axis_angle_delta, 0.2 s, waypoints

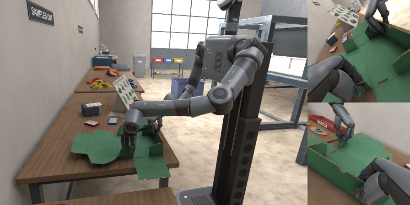R 430 -36 48, 2 26 -96, 100 8 4, 0, tips 17 38 123, 24 52 125, 6 51 123, -13 49 121. L 595 136 60, 0 0 -100, -12 99 0, 0, tips 16 -38 123, 24 -52 123, 6 -55 124, -13 -57 121. Base. Camera 697 970 563, -23 -93 -30, -97 23 4

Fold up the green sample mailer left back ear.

right position: -0.2 -0.1 -1.3; rotation: -0.47 0.86 -0.20 0.9; thumb: 0.3 2.4 -1.0; index: -0.1 -1.5 -0.7; middle: 0.0 -0.4 -0.2; ring: 0.1 -0.4 -0.2
left position: 0.1 0.0 -0.1; rotation: 0.00 -0.98 0.18 0.4; thumb: 0.2 -1.1 -0.3; index: 0.0 0.4 -0.2; middle: 0.0 0.4 -0.2; ring: 0.0 0.4 -0.1
